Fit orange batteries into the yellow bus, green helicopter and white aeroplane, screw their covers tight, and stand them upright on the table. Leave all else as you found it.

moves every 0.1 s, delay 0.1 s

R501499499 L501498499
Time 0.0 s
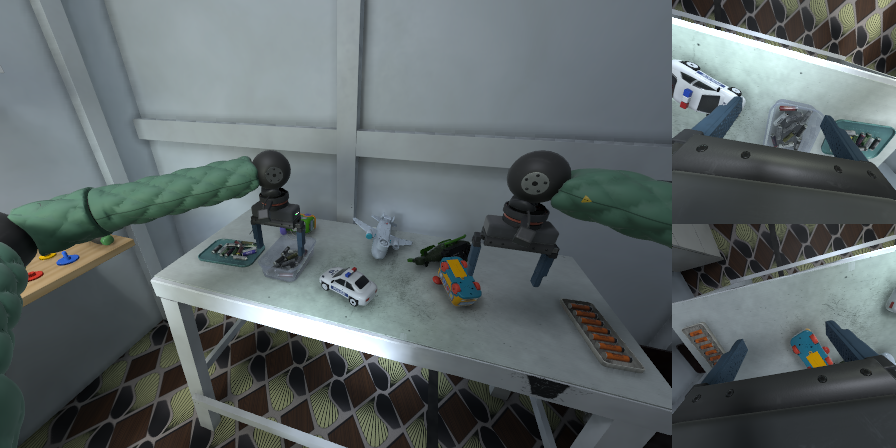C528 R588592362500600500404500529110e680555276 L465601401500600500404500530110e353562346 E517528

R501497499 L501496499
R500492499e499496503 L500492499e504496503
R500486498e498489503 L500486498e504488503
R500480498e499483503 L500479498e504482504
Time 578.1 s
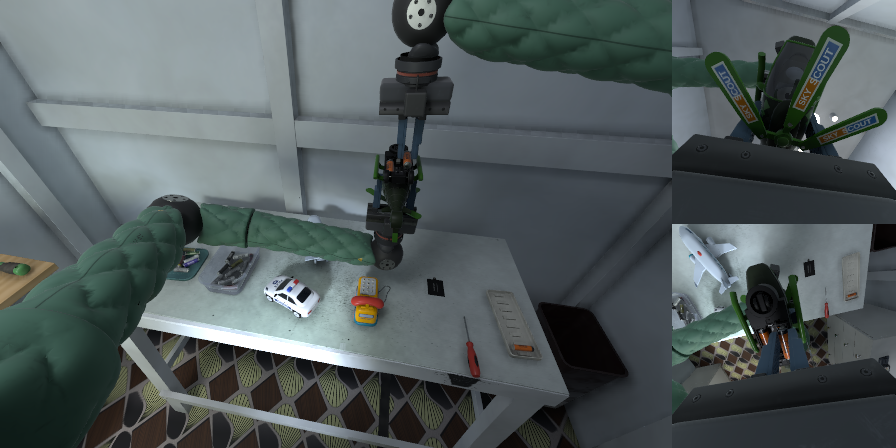C540 R536559370506600500598494482013e647520319 L533570372499400500401501516057e412594366 E509539

R499502499
R499500499
hold
hold
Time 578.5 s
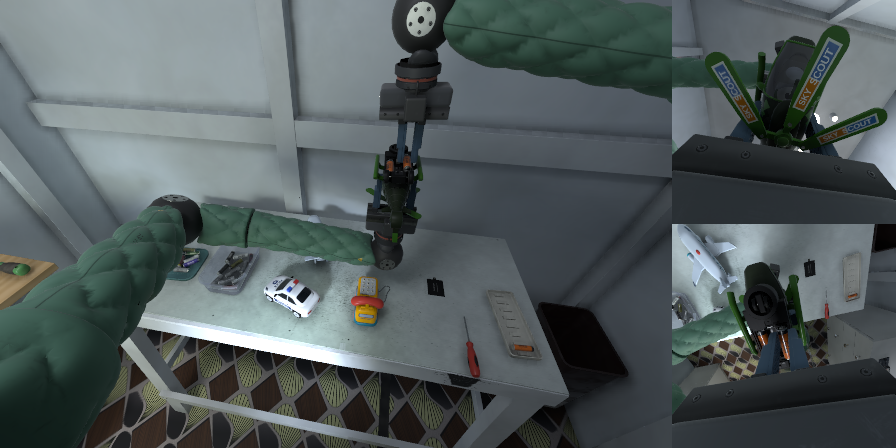C540 R536560370506600500598494483013e647520319 L533570372499400500401501516057e411594366 E509539

hold
hold
R499499498
hold
hold
R498499498500500499506
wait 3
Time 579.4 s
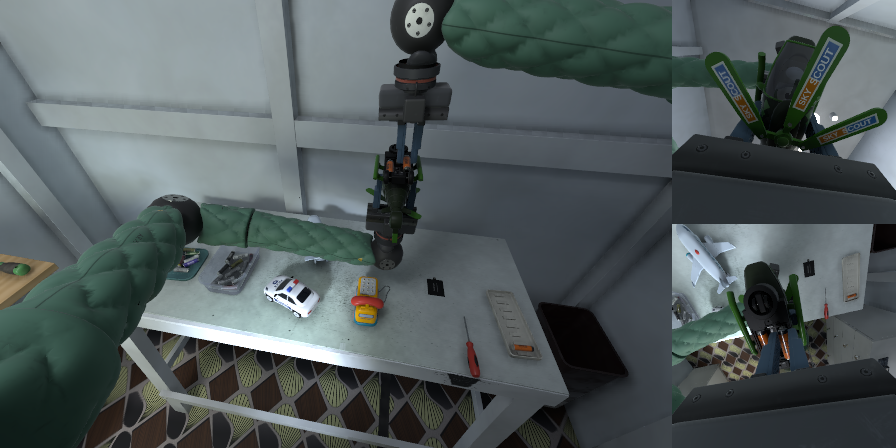C540 R536560370506600500598494483020e647520319 L533570372499400500401501516057e412594366 E509539

R500498499
R500495499
R499492499
R498491499
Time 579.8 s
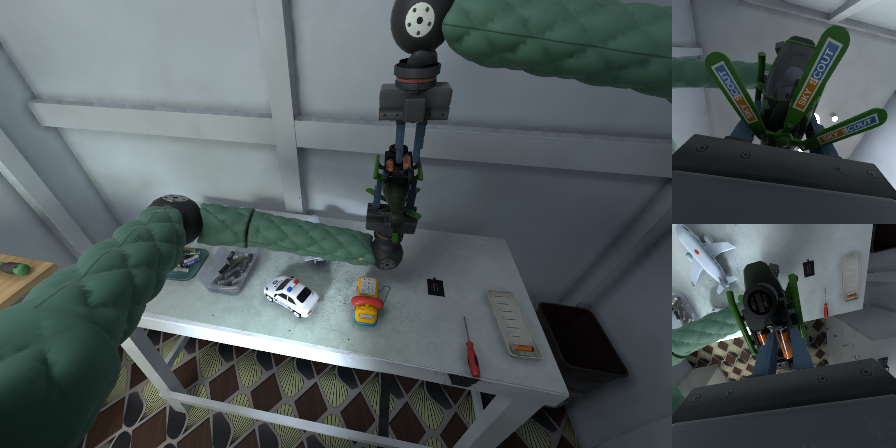C540 R536560370506600500598494483019e647519319 L533570372499400500401501516057e411594366 E509539

R498491498500500500481
R497494496
R496497495
R495500495
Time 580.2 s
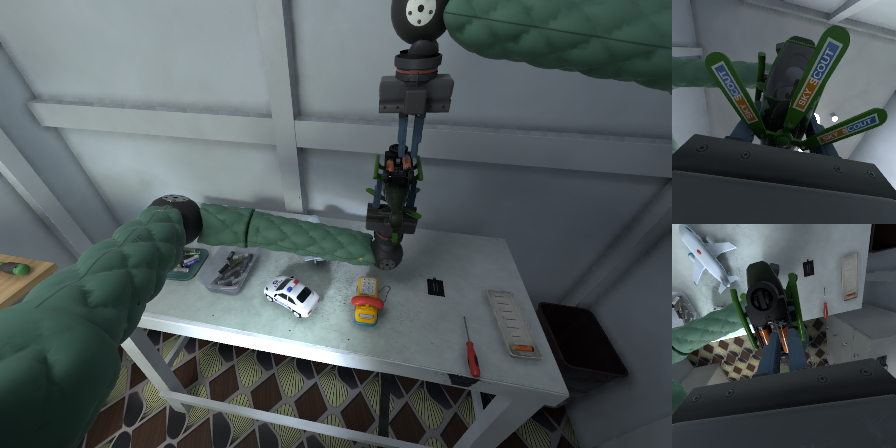C540 R536557369506600500598494483000e646519319 L533570372499400500401501516057e411594366 E509539

R495503495
R497505496
R499506498e500505502
R500506498
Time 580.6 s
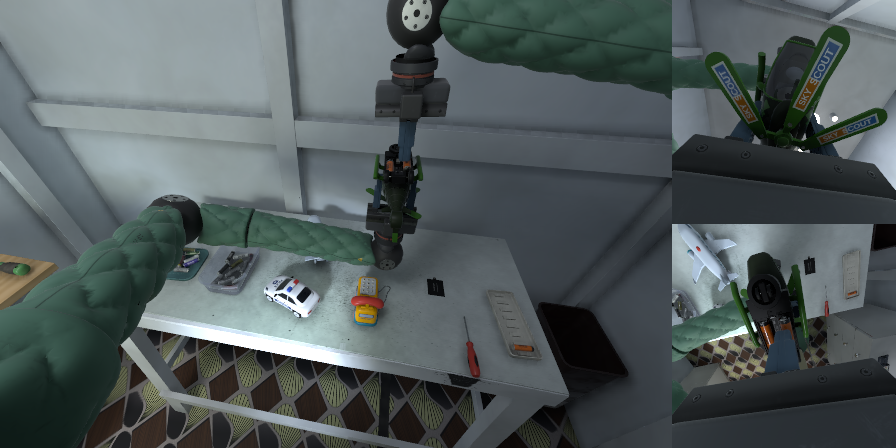C540 R534559368506600500598494483000e646519320 L533570372499400500401501516057e412594366 E509539

R499506497
R499505497
R499503497
R499503497
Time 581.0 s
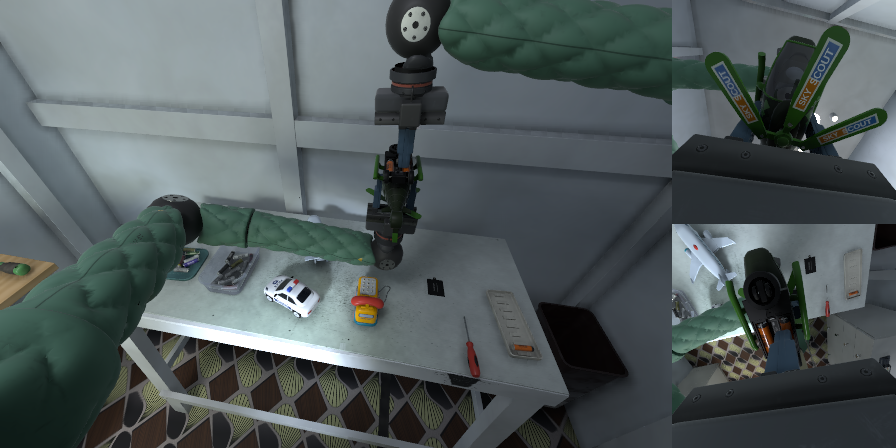C540 R534562367506600500598494483000e646520320 L533570372500400500401500516057e411594366 E509539

R499503497
R499503499
R500503500
R500503500
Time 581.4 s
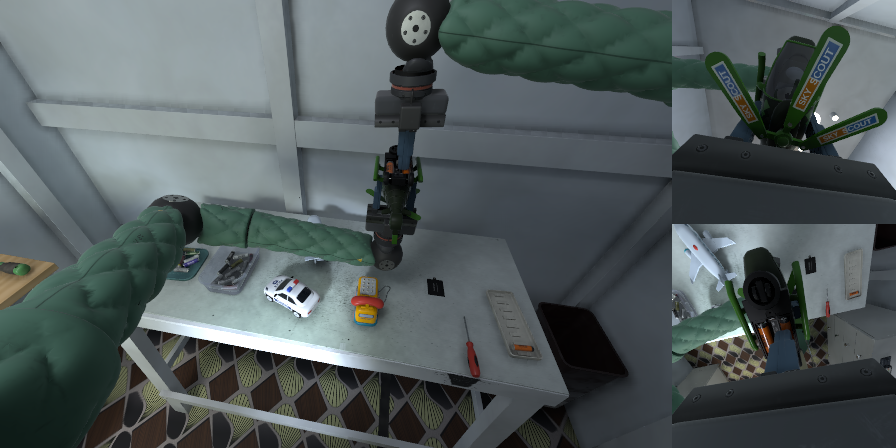C540 R534562367506600500598494483000e646520320 L533571372500400499401500516057e411594366 E509539

R500503500
hold
hold
hold
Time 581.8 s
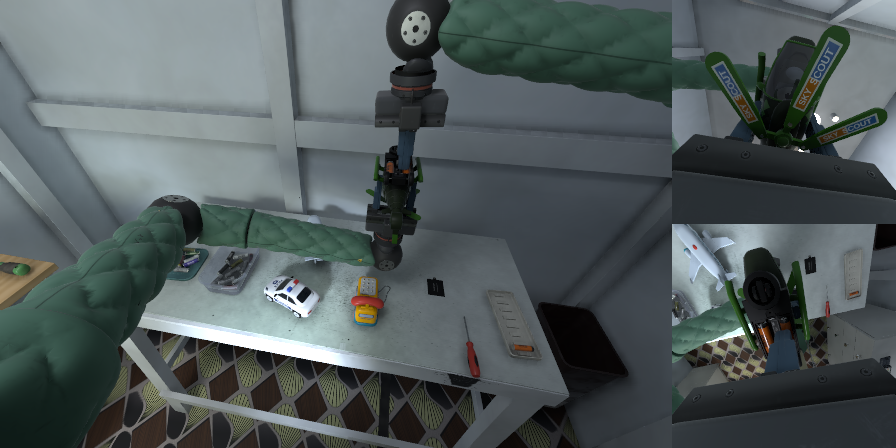C540 R535562367506600500598494483000e646520320 L534571372500400500401500516057e411594366 E509539

R498489499
R501476498500501500517
R515473492501505501500e510492488
R532479483501511501500e526496475
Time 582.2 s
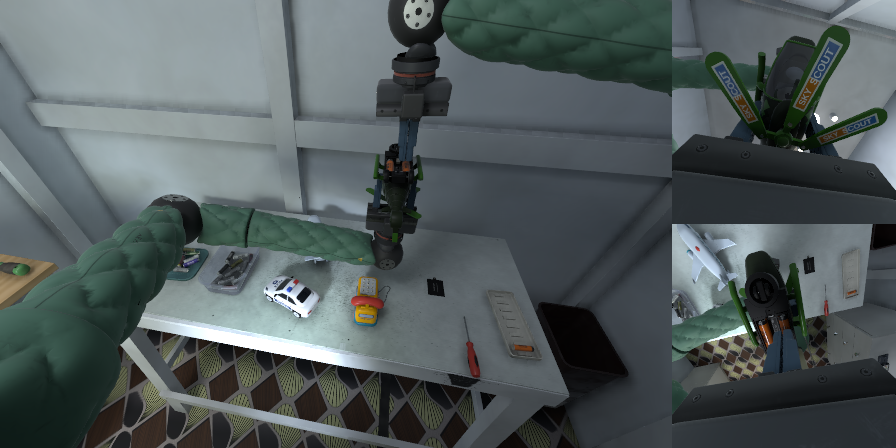C540 R537555366506600500598494480017e649517317 L533570372499400500401501516057e412594365 E509539

R547492477500515500500e536505467
R554504475500517500500e541512461
R556511475501518501500e543517456
R555514475501518501500e541520454
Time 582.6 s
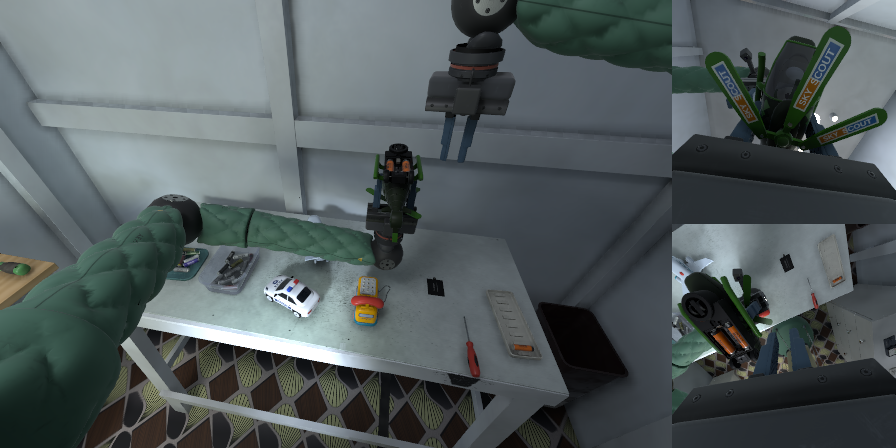C540 R559556357505600500590496457017e666520299 L533570372500400500401500516057e411594366 E509539

R549523476500518500500e536522457
R543533479500519500500e531526460
R534543484500519500500e524528468
R528551486500518500500e520529472
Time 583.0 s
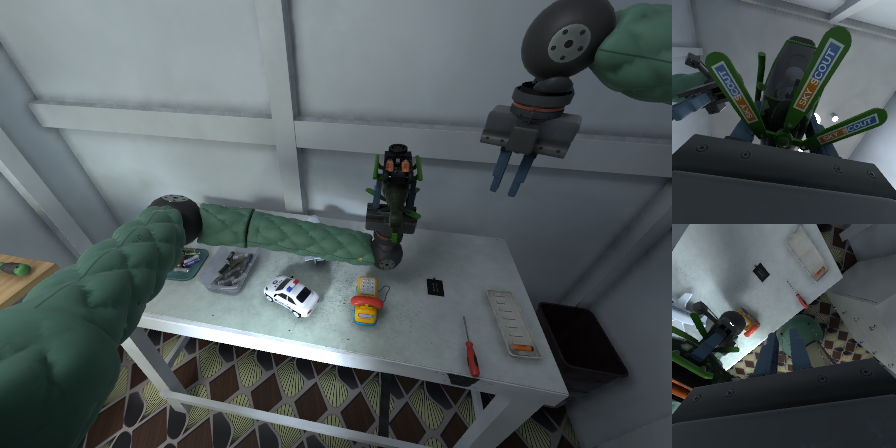C540 R578570348503600499574497433017e680530280 L533570372500400500401500516057e411594366 E509539

R524554488500517500500e517528475
R523554488501518500500
R523553488501518500500
R524554487501517500500
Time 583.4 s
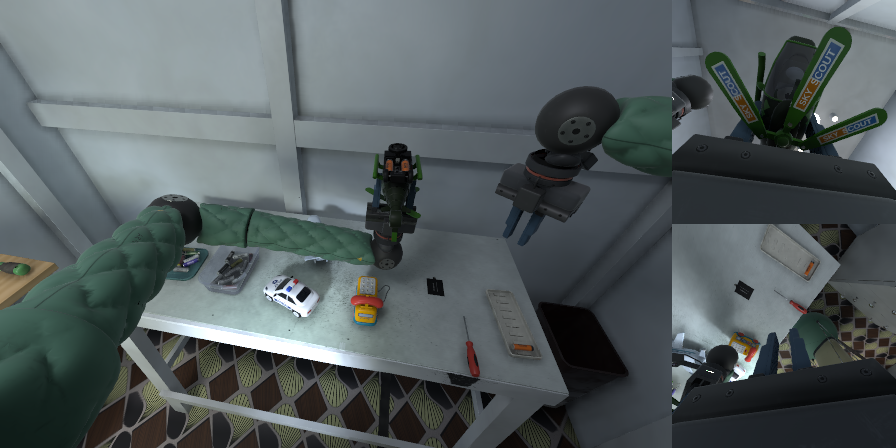C540 R589594343503600499554498416017e688541268 L533570372500400500401500516057e411594366 E509539

R524555488501518500500e511526475
R523554488501518501500e509521475
R524555488501518501500e507520476
R524554488500517500500
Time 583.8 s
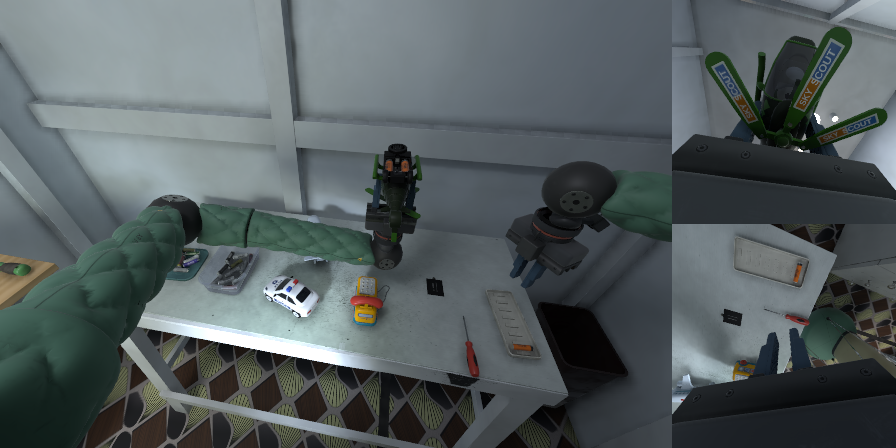C540 R600619339501600499530499405017e692551255 L533570372500400500401500516057e411594366 E509539

R525554488500518500500
R524554489501518500500
R524554488501517500500
R522549489501516501500e502512486
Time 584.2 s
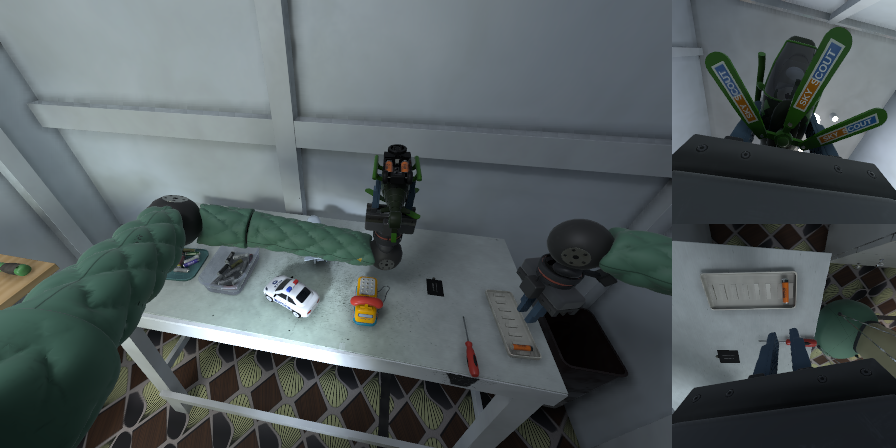C540 R611643334501600499504499400017e694560245 L533570372500400500401500516057e410594366 E509539

R518540491501513500500
R512526494501509500500
R505513496501505500500
R501503498
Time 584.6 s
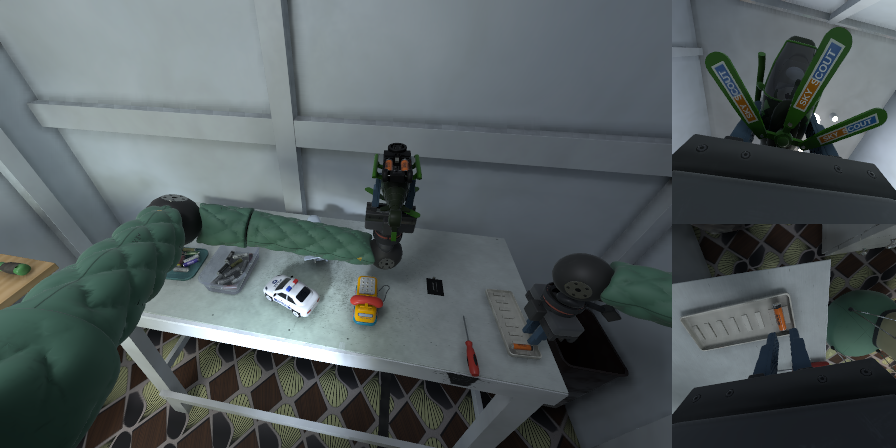C540 R617656331500600500489500401017e695562240 L533570372499400500401500516057e410594366 E509539

hold
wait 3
R499497500
hold
R499498500
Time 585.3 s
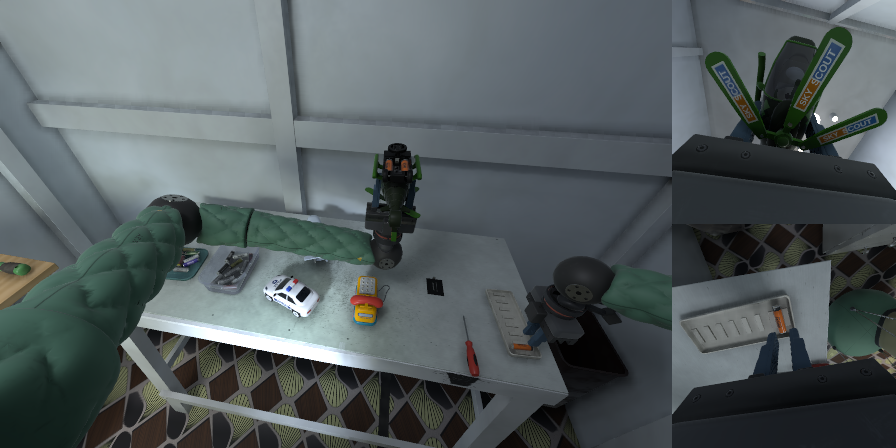C540 R617656331500600500489500401017e695562240 L533570372500400500401500516057e410594366 E509539

hold
hold
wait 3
R498508501
R497519503
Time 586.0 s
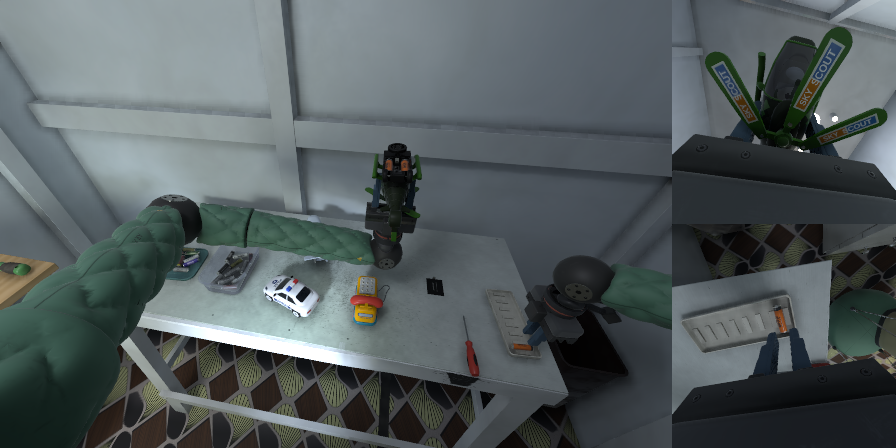C540 R617657332500600500489500401017e695562241 L533570372499400500401501516057e410594367 E509539

R497525503499499500500
R497525502
R498519501
R498512500
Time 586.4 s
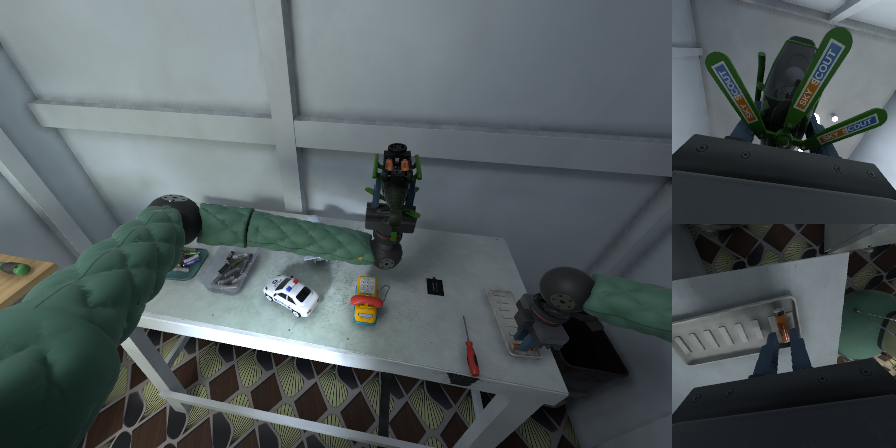C540 R616668333500600499490499401017e694566245 L533570372500400500401500516057e410594366 E509539

R499505499
hold
hold
R500498500500500500497
hold
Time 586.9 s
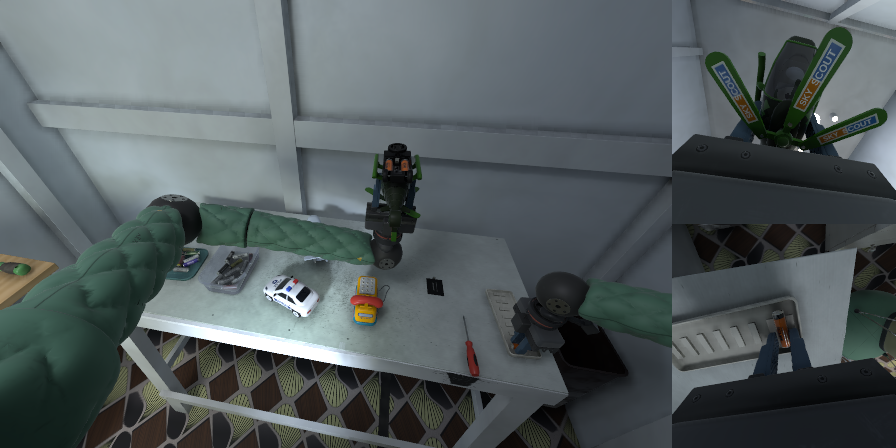C540 R616670333500600499490499401017e694567246 L533570372499400500401500516057e410594366 E509539

R499498499
R499499499500500500497
R499499499
R499499499500500499497
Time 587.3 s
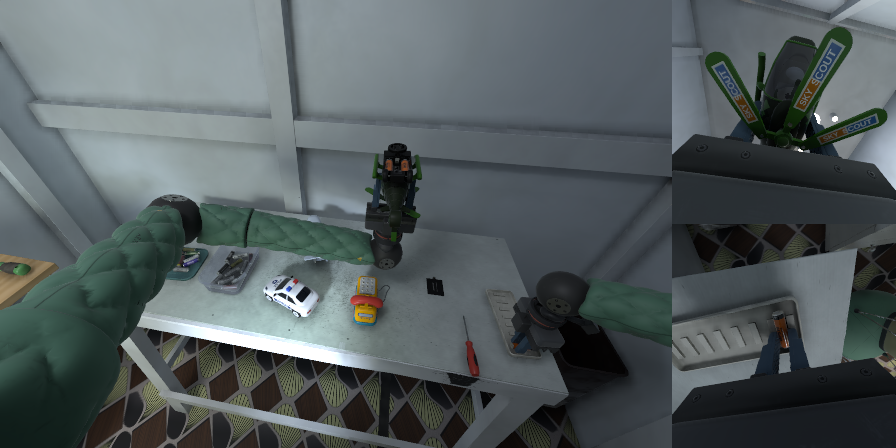C540 R616670333500600499490499401014e694567246 L533570372499400500401501516057e410594366 E509539

R499499499501500499497
R499499499500500500497
hold
R499499499500500500500
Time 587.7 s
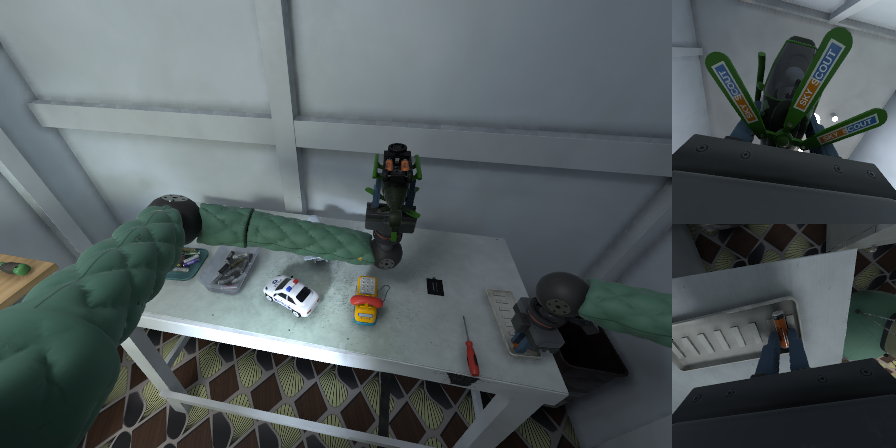C540 R616670333500600499490499401014e694567246 L533570372499400500401500516057e410594366 E509539

R499499499500500500497
R499496499
R499485500e500494503
R497472501501502500500e500491501
R492458506501505499500e500489505
